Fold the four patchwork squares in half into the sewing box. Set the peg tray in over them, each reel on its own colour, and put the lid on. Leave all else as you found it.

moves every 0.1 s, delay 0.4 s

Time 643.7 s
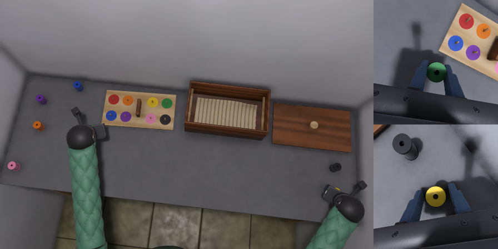C572 R643819286522591536586500449048e556778166 L416800343493591542599500516030e430778197

L545498523501507499500e509492528
L546498523501507499500e496492531
L545498522500507499500e495490533
L544498523500508500500e506488533
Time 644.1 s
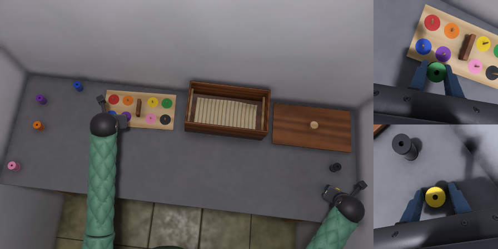C572 R643819286521591536586500449048e556778166 L436800353497591542600501506030e430776207

L545498523500508500500
L544498522500507499500e510486532
L539498519501506499500e498486533
L532503516501506499500e498488528
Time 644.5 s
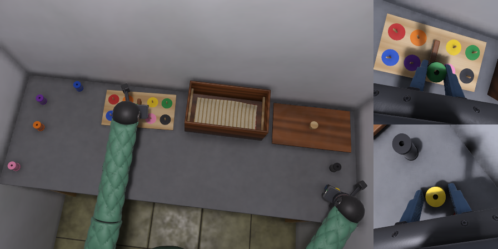C572 R643819286521591536586500449048e555778166 L455800363502591542600500495030e430773218

L523510512500504499500e505490521
L514516506500502499500
L506518502
L501517499
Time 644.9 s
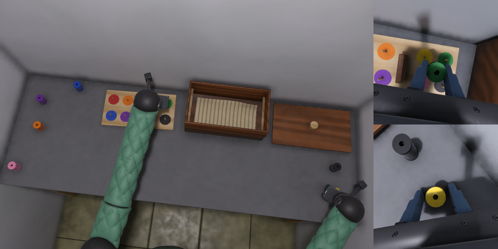C572 R643819286521591536586500449048e555778166 L474800373506591542599500485030e433768230

L499511499
L499506499
hold
hold
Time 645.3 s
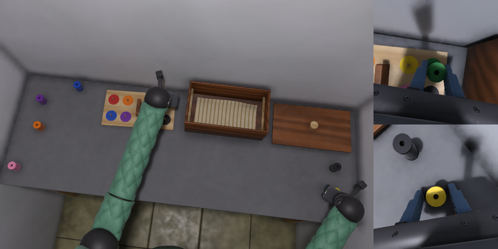C572 R643819286521591536586500449048e555778166 L481806377508591541598500481030e434766235

hold
hold
hold
L499497499
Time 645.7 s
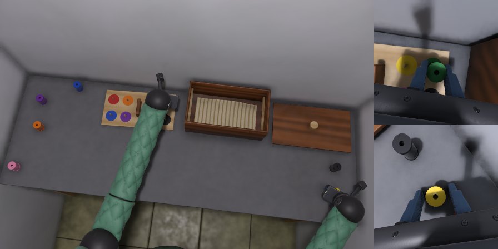C572 R643819286521591536586500449048e555778165 L481810377508591542598500481030e434766235

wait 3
L499499499
L498500499
L498502499
L499503499
L499504499
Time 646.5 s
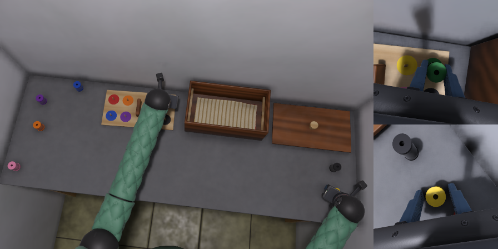C572 R643819286521591536586500449048e555778166 L481810377508591542598500481030e434766235

L499504499
L499504499
L499504499
L499504499
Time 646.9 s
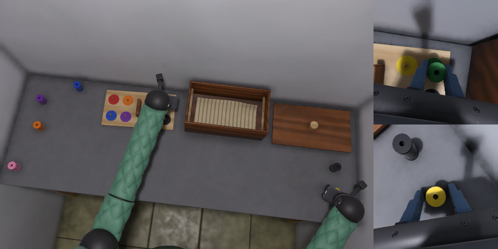C572 R643819286521591536586500449048e555778166 L481811377508590542598500481030e434766235

L499503499
L499503499
L499504499
L499504499
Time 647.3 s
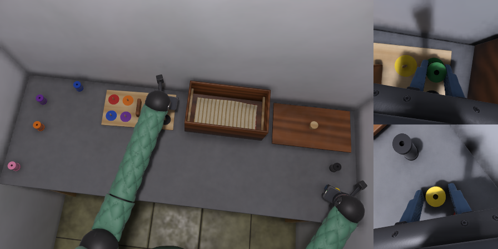C572 R643819286521591536586500449048e555778166 L481814377508591542598500481030e434766235

L499503499
L499503499
L499502499
hold
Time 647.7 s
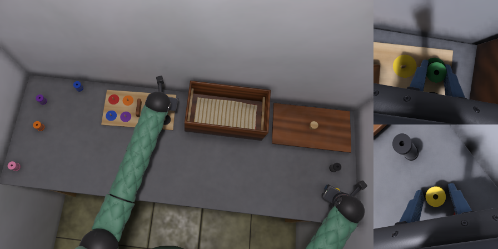C572 R643819286521591536586500449048e555778166 L481816377508590542598500481030e434766235

hold
R499498499500500500478 L500498499500500500514
hold
hold
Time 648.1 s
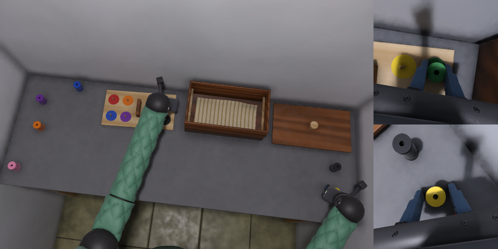C572 R643819286521591536586500449048e555778166 L481818377508591542598500481030e434766235

hold
hold
R499495499 L499497499
R499492499 L499494498
R500486499 L499489498
